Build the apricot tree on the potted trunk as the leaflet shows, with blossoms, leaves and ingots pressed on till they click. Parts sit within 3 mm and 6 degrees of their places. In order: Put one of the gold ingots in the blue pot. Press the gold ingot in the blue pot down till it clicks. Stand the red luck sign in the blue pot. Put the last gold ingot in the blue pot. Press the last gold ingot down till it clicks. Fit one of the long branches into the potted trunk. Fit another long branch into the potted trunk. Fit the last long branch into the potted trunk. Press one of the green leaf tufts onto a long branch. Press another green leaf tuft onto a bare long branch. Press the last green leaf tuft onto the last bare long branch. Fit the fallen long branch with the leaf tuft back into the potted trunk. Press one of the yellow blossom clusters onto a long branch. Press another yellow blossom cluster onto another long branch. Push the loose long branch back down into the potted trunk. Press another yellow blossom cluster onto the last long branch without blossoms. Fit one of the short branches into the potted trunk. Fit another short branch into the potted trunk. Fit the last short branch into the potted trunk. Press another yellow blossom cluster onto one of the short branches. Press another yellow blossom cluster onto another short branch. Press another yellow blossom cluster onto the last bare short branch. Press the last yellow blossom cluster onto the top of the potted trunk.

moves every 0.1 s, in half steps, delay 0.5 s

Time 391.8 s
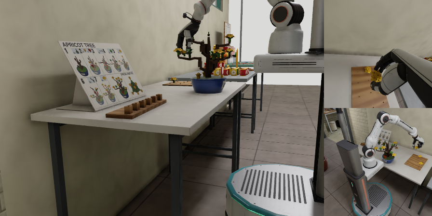C511 R537495712493600497453500588044t521533677i534597678m509599678r486561579l468559572e622380616

R533454403496516497500
R535454402496516497500
R534456405495516496500
R531458409495516496500
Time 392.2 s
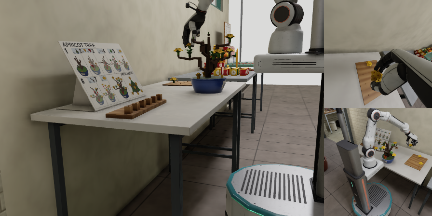C511 R544484691492600497466500594044t521533677i534597678m509599678r486561579l468559572e634374599

R528460415496514497500
R522470437495510498500
R514482460494508497500
R506492483
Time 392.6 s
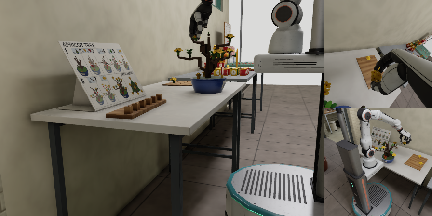C511 R551474670492600498478500598044t521533677i534597678m509599678r486561579l468559572e650372586

hold
hold
hold
hold
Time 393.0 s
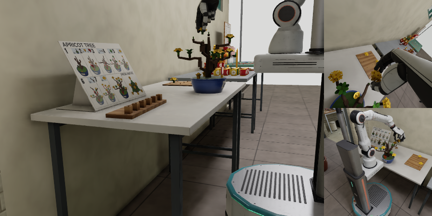C511 R557466654492600498488501599044t521533677i534597678m509599678r486561579l468559572e661374581

hold
R501500502
hold
hold
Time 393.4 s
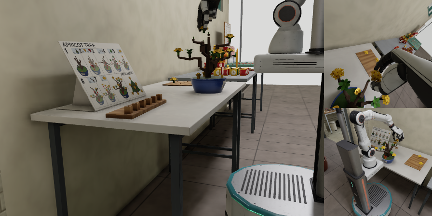C511 R557466653493600496489503599044t521533677i534597678m509599678r486561579l468559572e661374581

R500500500
hold
R500502500
R500512496503502501500
R498524492504506500500
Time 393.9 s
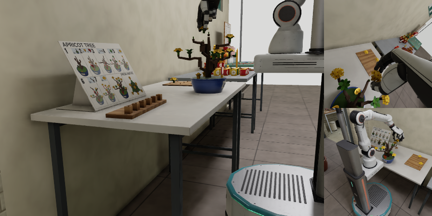C511 R557466653493600496489503599044t521533677i534597678m509599678r486561579l468559572e660374582

R496530493506508499500
R494530494506506499500
R498524497
R502514499
R502512499
R502514499
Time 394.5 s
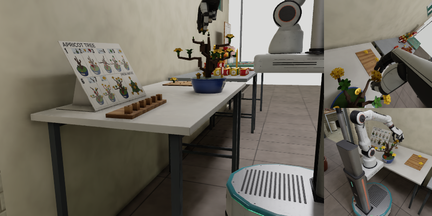C511 R557470652493600499492501600044t521533677i534597678m509599678r486561579l468559572e659373583

R500510500
hold
hold
R503498501
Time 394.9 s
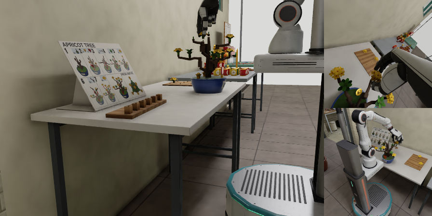C511 R556474651494600501494499600044t521533677i534597678m509599678r486561579l468559572e657373584

hold
hold
R500510500
R500518500
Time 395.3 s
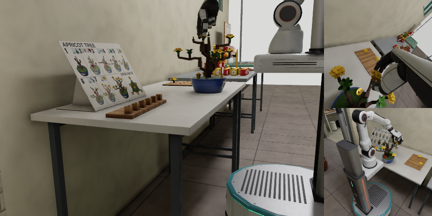C511 R556476651494600501494499600044t521533677i534597678m509599678r486561579l468559572e656373584

R502522499
R502522499
R503520498500502500500
hold
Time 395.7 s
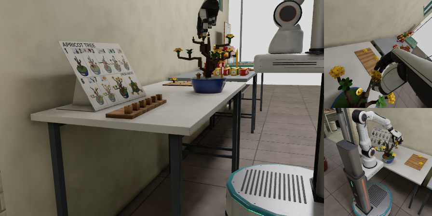C511 R556477651494600501494499600044t521533677i534597678m509599678r486561579l468559572e656373584

R504504495i498485496
R503496496
R503496496
hold
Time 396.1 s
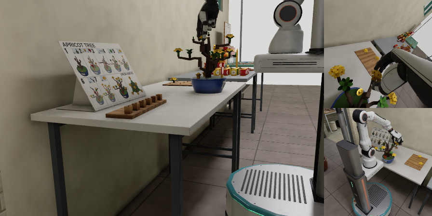C511 R556479652493600501494499600043t521534676i534598678m509600678r486561579l468559572e654373585

hold
R500500500
Rt502520495i499489497m500488496
Rt501507499i500496499m500496499
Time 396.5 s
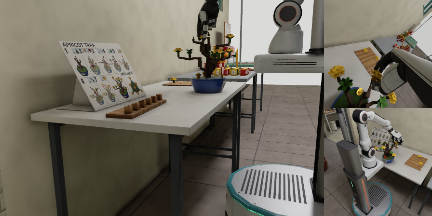C511 R556478651494600501495499600044t521534676i534598678m509600678r486561579l468559572e655373585

Rt500499500i500501500m500501500
Rt500499500i500501500
Rt500499500i499502500m500502500
Rt500498500i499502500m500502500
Rt500495500i500507500m500505500r500499502l500499502
Rt500493500i500508500m500507500
Rt500495500i500506500m500504500r500497509l501497507
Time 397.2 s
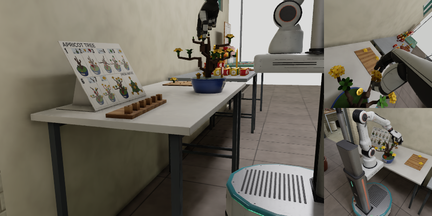C511 R556478651494600501495499600049t521532677i534600678m509602678r486561579l468559572e655373585

Ri500502500r500498505l501499504
Rr500498509l501498507
Ri500499500r500499507l501499506
hold
Rr500500503
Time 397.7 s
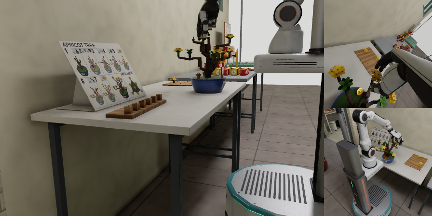C511 R556479651494600501495499600062t521525677i534608678m509608678r486558585l469557577e655373585

Rl501500501
R502496499t500497500i500503500m500503500
R500482500t500495500i500505500m500504500
R499466503t500496500m500504500
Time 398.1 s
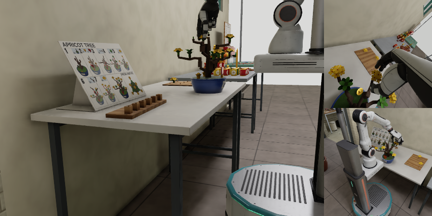C511 R556478651494600501495499600062t521525676i534608678m509608678r486557593l469555583e655373585

R498452508
R493448516
R481454540500498500500
R468468566
R461498582497498499500
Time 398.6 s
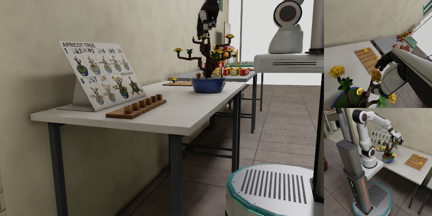C511 R556476651493600501495499600068t521522676i534611678m509611678r486557594l470555584e657373584

R458524588498496501500
R461546586501496502500
R466558579
R470564577504498503500
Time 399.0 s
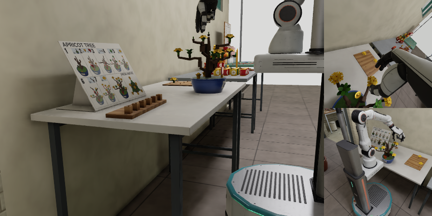C511 R553465658494600501494499600070t521521676i534612678m509612678r486557594l470555584e653373585

R470566577
R469568575502500503500
R470570572502500503500
R471572571
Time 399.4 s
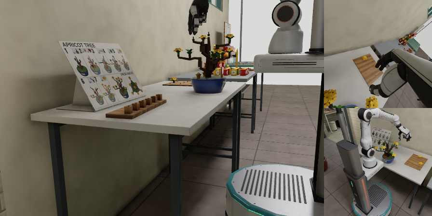C511 R544472676495600498491501600070t521521676i534612678m509612678r486557594l470555584e636373595

R470572570
R469572568504500503500
R469574568
R472572569
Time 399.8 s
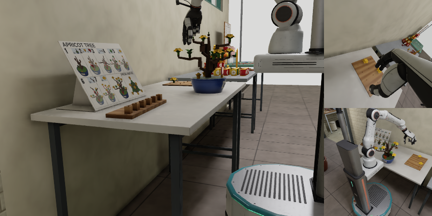C511 R537486693494600498490502599070t521521676i534612678m509613678r486557594l470555584e621378608

R472572569
R470574570
R472574569
R471572567
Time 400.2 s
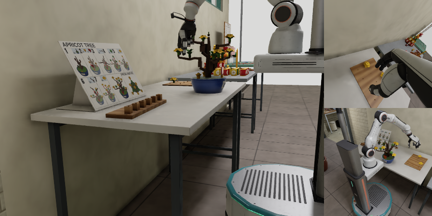C511 R530502709494600498489502599070t521521676i534612678m509613678r486557594l470555584e608388621

R474564563504500503500
R481548548
R489530529
R496512514
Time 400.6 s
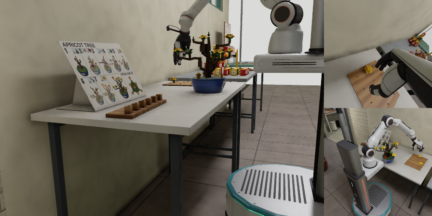C511 R523519725494600498489502599070t521521676i534612678m509613678r486557594l470555584e598402635

hold
hold
hold
hold
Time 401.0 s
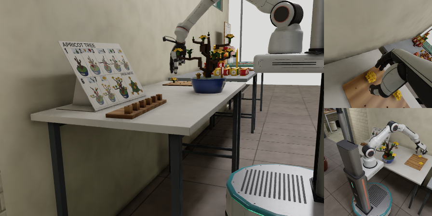C511 R518531737494600498489501599070t521521676i534612678m509613678r486557594l470555584e593415643

hold
hold
R501496497
hold
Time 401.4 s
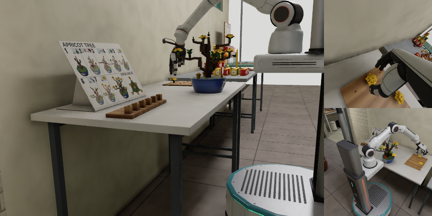C511 R518532738493600499489500599070t521521676i534612678m509613678r486557594l470555584e593416643

hold
hold
R501516497t500506500i500495500m500495500
R501532497
R501538497t500506500i500495500m500495500
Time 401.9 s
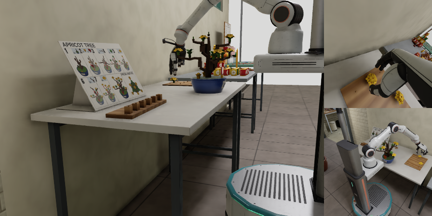C511 R517532738493600499489500599070t521521676i534612678m509613678r486557594l470555584e593415643

R501528497501500502500t500504500i500495500m500495500
R502522499t500503500i500494500m500495500
R502516499t500503500i500495500m500495500
R502510499t500504500i500494500m500495500
R501506497t500504500i500494500m500495500
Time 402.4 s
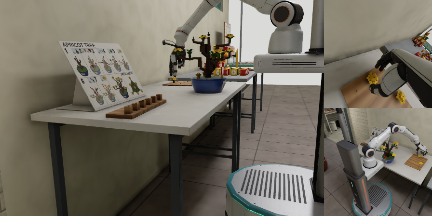C511 R517538738493600499489500599060t521526677i534608678m509608678r486557594l470555584e591419644

Rt500504500i500494500m500495500
Rt500502500i500499500m500499500
Rt501507499i499498499m500498499r500500498l500500498
Rt501512498i499496499m500496498r500500496l500500496
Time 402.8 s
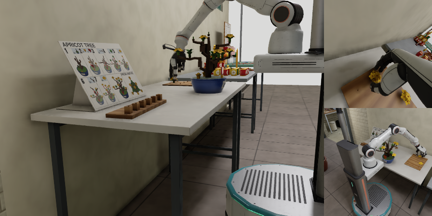C511 R517542738493600499489500599051t521529677i534602678m509602678r486557594l470555584e591421645

Rt501513498i499495499m500495498r500500496l501501496
R502498499t501513497i500493498m500493498r500500496l501501496
R502496499t501516497i499491498m500492498r500500496l501501496
R502482499t502524494i499487497m500487496r500500496
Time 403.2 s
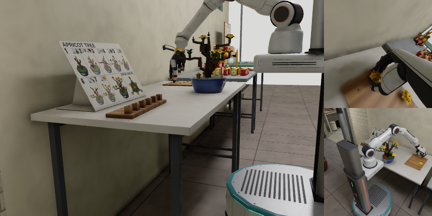C511 R517543738493600500489500599047t521530677i534598678m509599678r486557594l470555584e591421645

R501464497t502528493i498486497m499486496r500501496l500501497
R502444487r500501496l500501497
R505434472500498500500r499501496l500501497
R507426450t502528493r499501497l500501497
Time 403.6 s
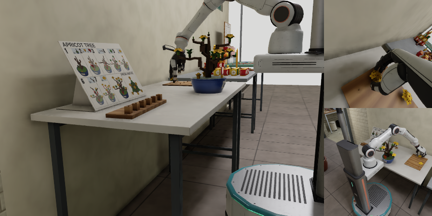C511 R517543738493600499489500599045t522532676i534597678m509599678r486557588l470556579e591421645

R507424432499496498500
R507426418501496497500r500502498l500501499
R509434414499496498500
R512438411498496497500
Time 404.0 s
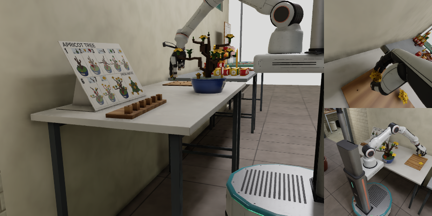C511 R518534736492600500489499599044t521533676i534597678m508598678r486558583l470558575e593413641

R513440410498496497500r499502499
R514444407
R516446406496496497500
R517450403
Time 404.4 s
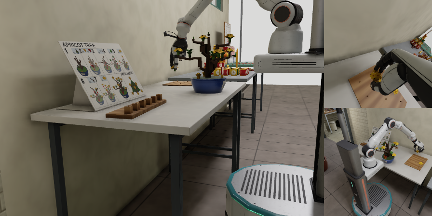C511 R519519721493600501487498599044t521533676i534597678m508598678r486559581l469559573e599398629

R515452404498498497500
R515452404498496497500
R515452404
R517454403
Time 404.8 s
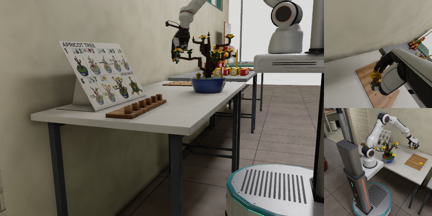C511 R522504698493600501484498599044t521533676i534597678m508598678r485561580l469559573e608386616

R517456403496496497500
R517456403
R516454402
R516456402496498497500
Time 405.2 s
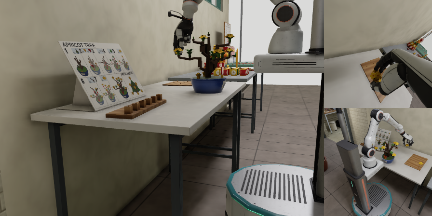C511 R525495680494600502482497598044t521533676i534597678m508598678r485561580l469559573e619378603

R516458402
R516458402498498497500
R517460401
R516460402496498497500
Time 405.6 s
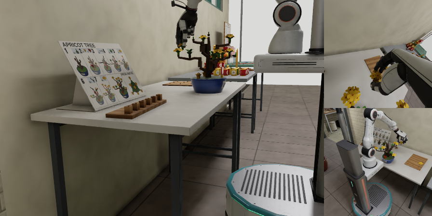C511 R529485659494600502480497598044t521533676i534597678m508598678r485561580l469559573e631374594

R516460402
R515462404496498497500
R513466410
R511474434
